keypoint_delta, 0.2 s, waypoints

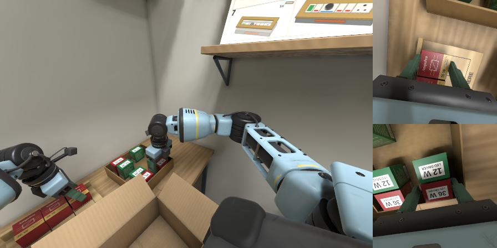R -120 416 429, -8 99 7, 52 -2 85, 68. L -393 417 294, 17 95 25, 83 0 -56, 62. Base. Camera 470, 0 44 90, 100 0 0

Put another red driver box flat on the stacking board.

R500500500513500519487500481 L500500500508500494492500506 B500500500
